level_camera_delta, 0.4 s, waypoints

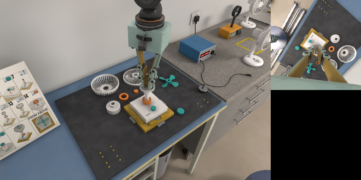R 39 502 571, 0 100 0, -89 0 45, 17. Camera 689, -1 69 72, 100 2 0

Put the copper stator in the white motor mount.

R501443505500504500500
